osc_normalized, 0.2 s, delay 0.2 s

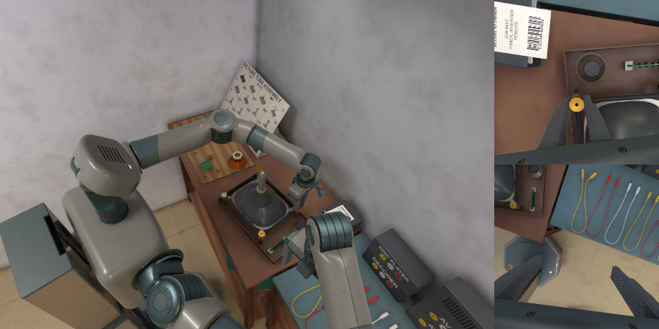R 348 -400 379, 0 0 -100, 0 -100 0, 128. L 659 -125 90, 1 0 -100, -100 -8 -1, 26. Base. Camera 54 -508 1144, 42 50 -76, 78 -63 2

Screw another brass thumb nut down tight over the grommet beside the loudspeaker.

[0.000, 0.000, 0.000, 0.000, 0.000, 0.000, -1.00, 0.003, 0.004, -0.001, -0.006, 0.003, -0.672, 0.75, 0.000, 0.000, 0.000]
